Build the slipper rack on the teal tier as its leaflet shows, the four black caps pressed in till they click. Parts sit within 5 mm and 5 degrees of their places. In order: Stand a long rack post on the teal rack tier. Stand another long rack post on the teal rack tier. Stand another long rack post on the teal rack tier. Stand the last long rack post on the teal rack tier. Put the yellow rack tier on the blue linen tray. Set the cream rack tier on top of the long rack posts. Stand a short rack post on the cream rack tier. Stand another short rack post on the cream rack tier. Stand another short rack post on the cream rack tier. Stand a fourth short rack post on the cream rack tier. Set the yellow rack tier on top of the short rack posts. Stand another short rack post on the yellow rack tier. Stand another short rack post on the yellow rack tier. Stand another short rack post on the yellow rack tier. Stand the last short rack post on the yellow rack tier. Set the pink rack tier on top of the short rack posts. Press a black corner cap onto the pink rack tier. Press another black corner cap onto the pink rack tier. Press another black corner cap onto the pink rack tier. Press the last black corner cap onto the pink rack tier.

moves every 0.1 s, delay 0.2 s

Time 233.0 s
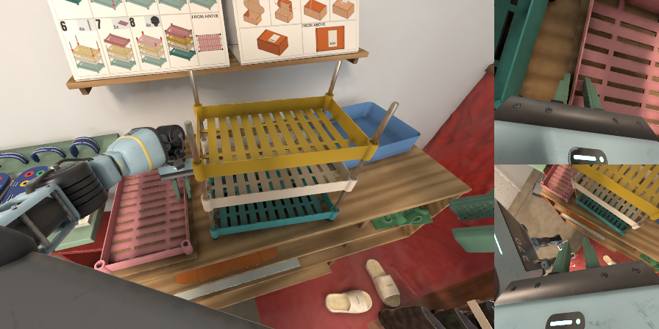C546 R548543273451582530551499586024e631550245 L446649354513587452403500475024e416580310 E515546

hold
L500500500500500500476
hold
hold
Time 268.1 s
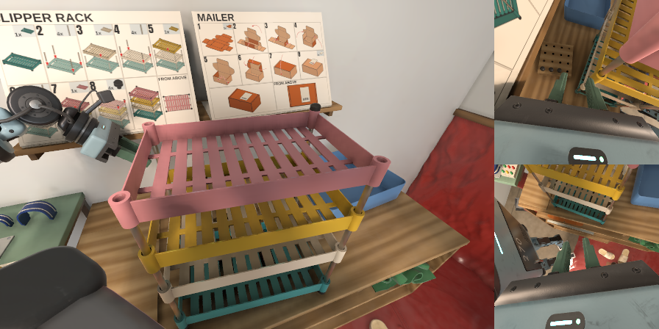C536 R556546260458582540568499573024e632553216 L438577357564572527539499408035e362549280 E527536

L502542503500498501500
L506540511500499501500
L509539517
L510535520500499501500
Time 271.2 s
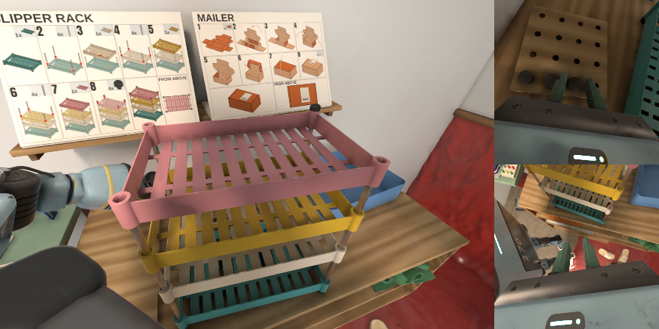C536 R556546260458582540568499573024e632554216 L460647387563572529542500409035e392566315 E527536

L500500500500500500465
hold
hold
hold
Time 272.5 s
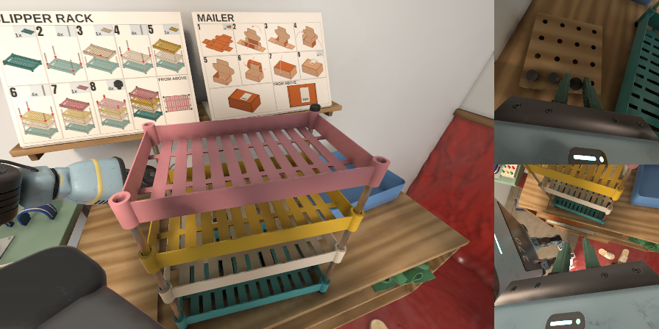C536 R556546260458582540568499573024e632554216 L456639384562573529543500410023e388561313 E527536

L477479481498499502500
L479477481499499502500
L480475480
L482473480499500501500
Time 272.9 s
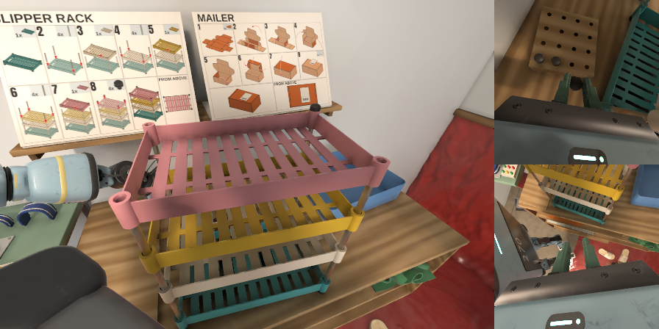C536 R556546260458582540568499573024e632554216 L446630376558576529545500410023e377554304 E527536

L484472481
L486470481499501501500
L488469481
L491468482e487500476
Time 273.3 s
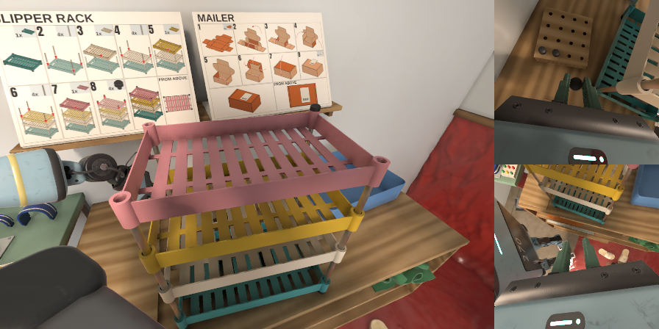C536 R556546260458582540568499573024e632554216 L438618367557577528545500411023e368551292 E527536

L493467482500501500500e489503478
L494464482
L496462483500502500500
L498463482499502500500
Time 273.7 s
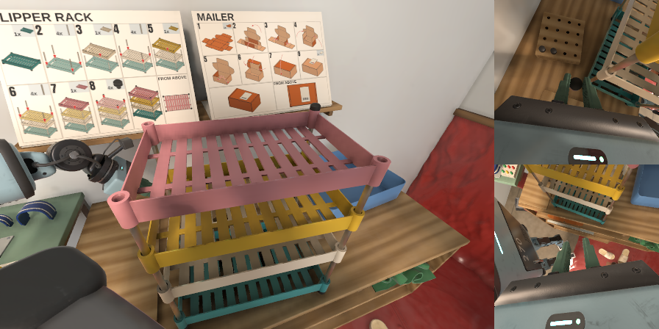C536 R556546260458582540568499573024e632554216 L434603359557578528544500410023e363550281 E527536

L500460482500502499500
L501458482500502499500e496503488
L503457482500502499500e498505493
L506454481500503499500
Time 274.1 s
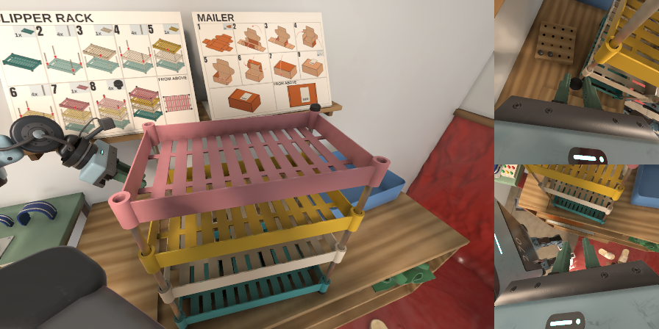C536 R556546260458582540568499573024e632554216 L433586351558577526541500409023e360550273 E527536

L508452479500503499500
L512451479500503498500
L515452480500503498500
L517456482500503498500
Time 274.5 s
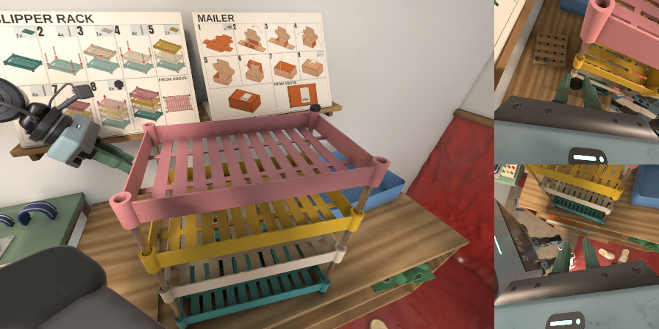C536 R556547260458582540568499573024e632554216 L435569344559577525538500408023e360551271 E527536

L518461484500503498500
L520467486500503499500
L521471487501503499500
L524474488501502498500
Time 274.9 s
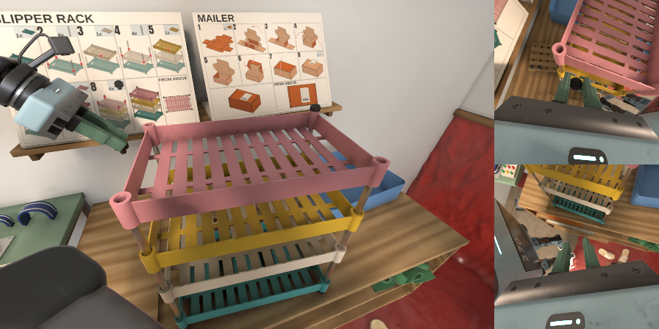C536 R556547260458582540568499573024e632554216 L443548335562575522534500406023e362549277 E527536

L527477488500502498500
L532480488500503499500
L537483489500503499500
L543486490500502499500
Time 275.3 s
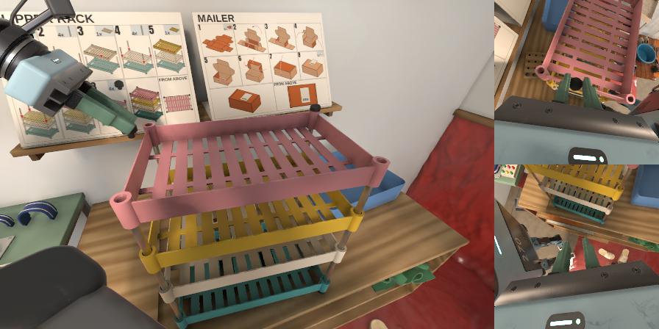C536 R556547260458582540568499573024e632554216 L454537330564574521531500405023e366545287 E527536

L548489491500502499500
L552494491500502499500e529482532
L554497492501502499500e531481530
L555499493e535481530
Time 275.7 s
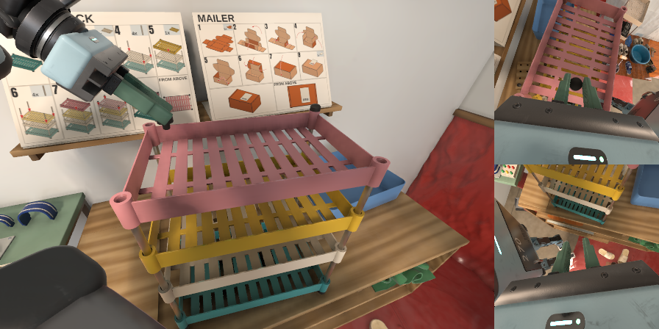C536 R556547260458582540568499573024e632554216 L473532325565573518528500404023e376539301 E527536

L555502494500501499500e538484529
L555502495e541483526
L554504495500501499500
L554503495
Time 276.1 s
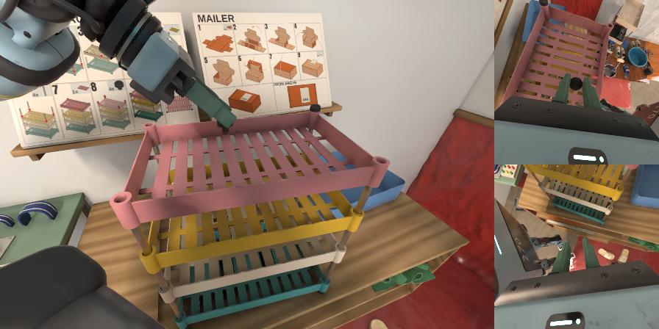C536 R556546260458582540568499573024e632554216 L497532322566573518526500403023e391531314 E527536

L554503495
L552503495
L548502496500500499500e542488509
L537502497
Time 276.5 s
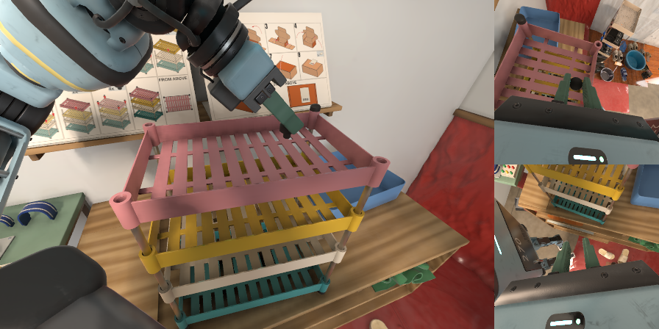C536 R556546260458582540568499573024e632554216 L520533320567573517525500403023e412525324 E527536

L524501498
L511500499
L503501500
hold
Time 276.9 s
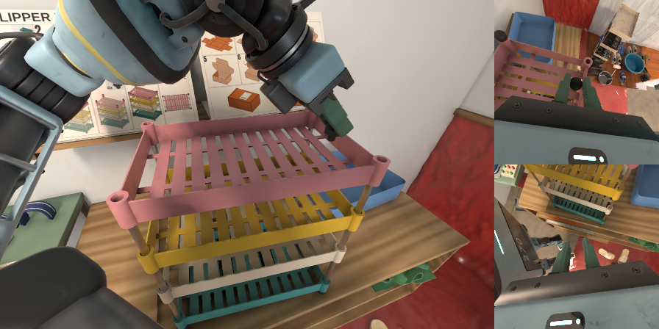C536 R556546260458582540568499573024e631553216 L534533318567572517525500403023e426520326 E527536

hold
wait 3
L509501499
L519503498
L527504497
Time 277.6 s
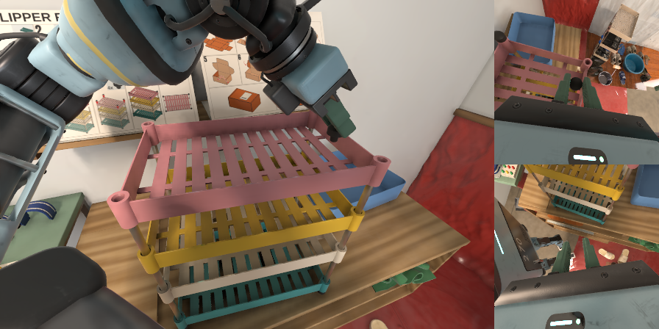C536 R556546260458582540568499573024e632553216 L535533318567572517525500403023e427520326 E527536

L530505497
L529506497
L526506498
L520508498
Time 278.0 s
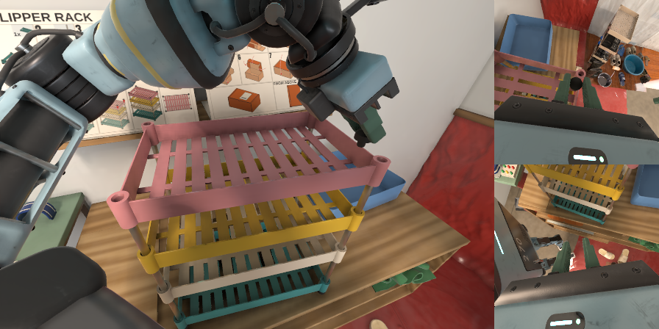C536 R556546260458582540568499573024e631553216 L546535317567572517525500403023e437519327 E527536

L514510499
L508509499
L503507500
L500506500
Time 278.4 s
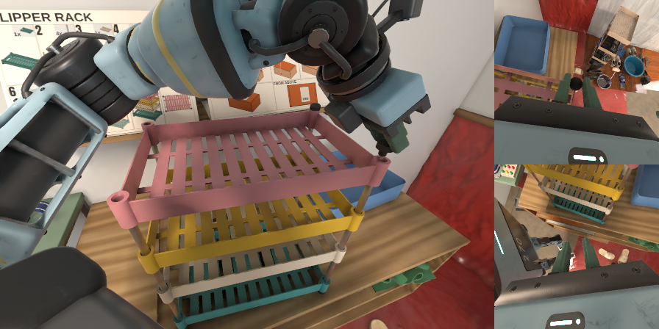C536 R556546260458582540568499573024e631553216 L554539317567572517525500403023e446520327 E527536

L499506500500499500500
L499505500
L500505500
L500503500
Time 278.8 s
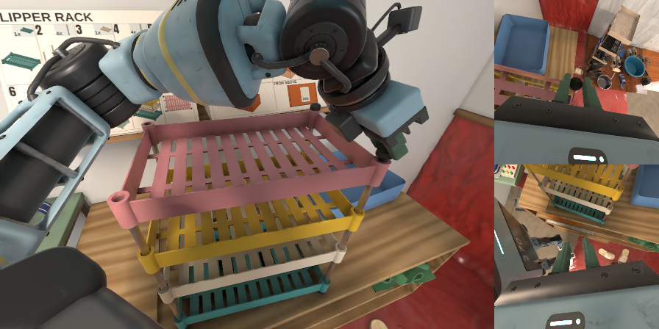C536 R556546260458582540568499573024e632553216 L554542316567572518526500403023e446521327 E527536

hold
hold
L500500500
L500503500
L500506500
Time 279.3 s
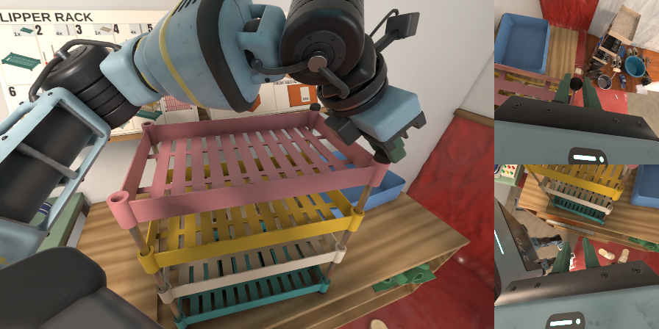C536 R556546260458582540568499573024e632553216 L554543316567572518526500404023e446522328 E527536

L500507500
L500509500
L500511500
L500514501
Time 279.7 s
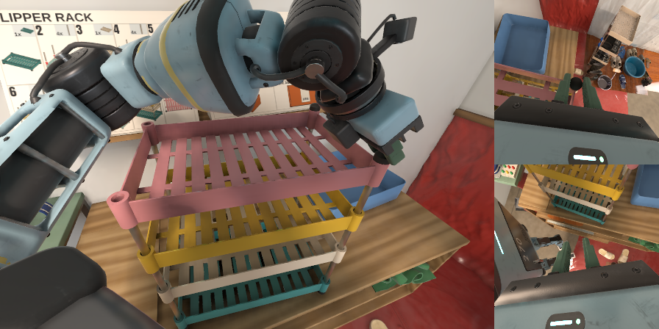C536 R556546260458582540568499573024e632553216 L554544317568571518526500404023e446522328 E527536

L501517501
L501518501
L500519501
L500519502
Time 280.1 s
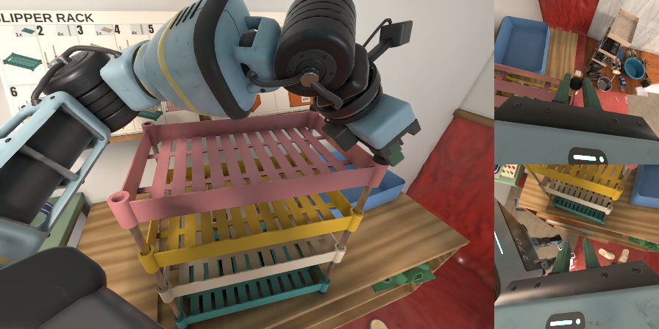C536 R556546260458582540568499573024e632553216 L555544317569570519526500403023e445523329 E527536

L501519501
hold
L501519501
hold
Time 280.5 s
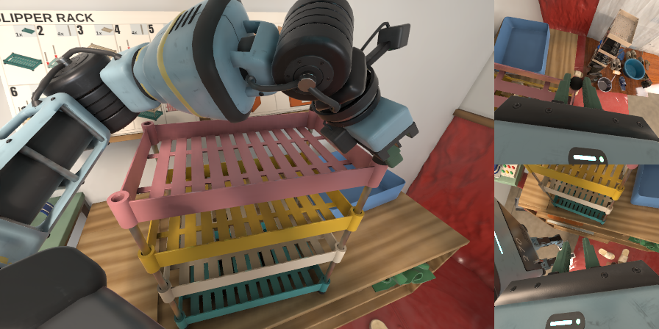C536 R556546260458582540568499573024e632553216 L555545317570569519526501403023e445524329 E527536

hold
L501512502499500503512
L501504502499500502500
L497496501
L492488499
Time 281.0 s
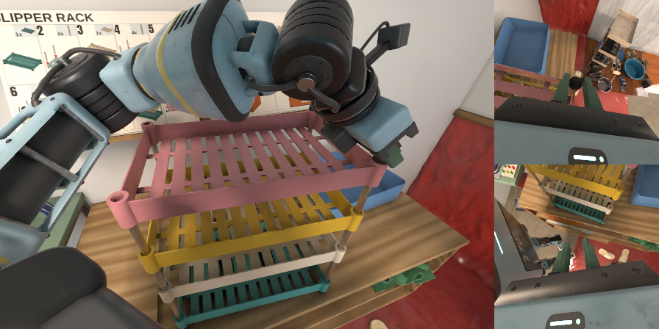C536 R556546260458582540568499573024e632553216 L554544317570569519526501403033e445524329 E527536

L483483500499500500500
L473486501
L461491504e462499498
L451494507
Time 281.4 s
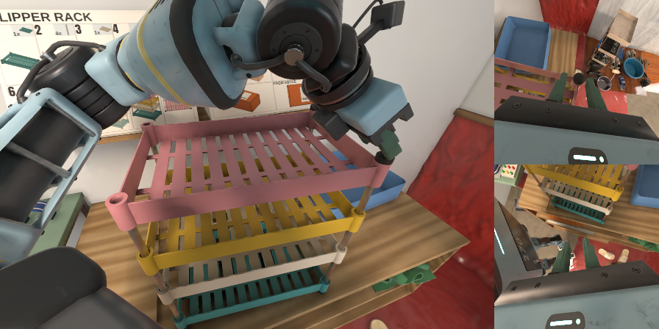C536 R556546260458582540568499573024e631553216 L549539316569570518526500403035e442522328 E527536

L446495507
L445499507
L445498508500500501500
L446499508
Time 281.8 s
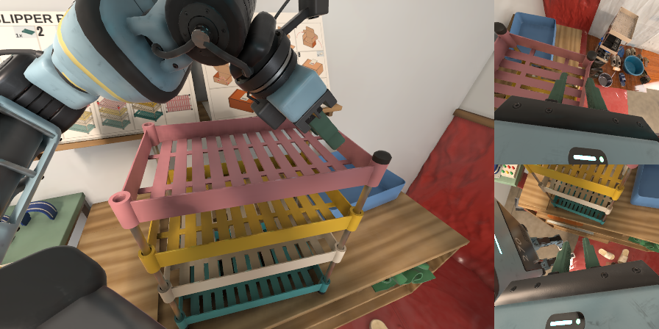C536 R556546260458582540568499573024e632554216 L528537319569570518526500403035e423524327 E527536

L446498508e449512479
L445498508
L445498507
L445500507500499501500
